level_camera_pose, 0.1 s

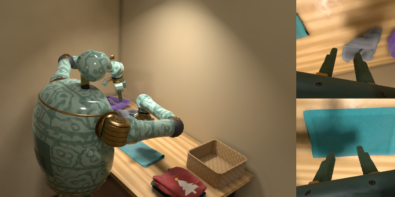R 26 925 1498, 2 100 0, -79 1 61, 46. L -127 833 1777, 13 99 11, -20 -9 98, 35. Base. Camera 1041, 2 42 91, 100 -6 0
R506731625502600500421501561046 L468708694513599511480491598035 B500500500

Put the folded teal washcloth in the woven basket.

R506731627500600500426500567046 L468708699513598512473492596035
